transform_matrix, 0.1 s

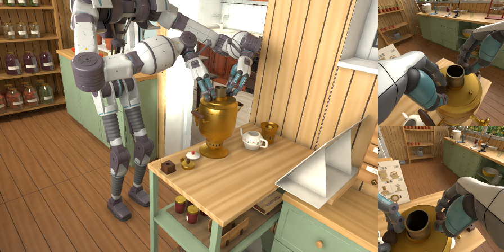R 662 -16 308, 32 30 -90, 67 -74 0, 20, tips 22 37 153, 34 77 155, 9 78 154. L 682 105 309, -27 -34 -90, -78 62 0, 20, tips 22 -37 153, 34 -76 154, 8 -79 154. Base. Camera 1365 -955 708, -59 68 -43, 74 67 5
right matrix: 0.670 0.668 0.324 0.662 0.599 -0.744 0.296 -0.016 0.439 -0.004 -0.899 0.308; gripper: 0.020; thumb: 0.022 0.037 0.153; index: 0.034 0.077 0.155; middle: 0.009 0.078 0.154
left matrix: -0.556 -0.785 -0.274 0.682 -0.707 0.620 -0.340 0.105 0.437 0.005 -0.899 0.309; gripper: 0.020; thumb: 0.022 -0.037 0.153; index: 0.034 -0.076 0.154; middle: 0.008 -0.079 0.154
base: 0.000 0.000 0.000

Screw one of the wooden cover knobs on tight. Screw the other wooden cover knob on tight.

right matrix: 0.499 0.833 0.240 0.662 0.748 -0.554 0.367 -0.018 0.438 -0.004 -0.899 0.309; gripper: 0.026; thumb: 0.022 0.034 0.153; index: 0.034 0.081 0.154; middle: 0.009 0.081 0.154
left matrix: -0.353 -0.919 -0.178 0.679 -0.827 0.395 -0.400 0.105 0.437 0.006 -0.899 0.308; gripper: 0.025; thumb: 0.022 -0.034 0.153; index: 0.034 -0.079 0.154; middle: 0.008 -0.082 0.154
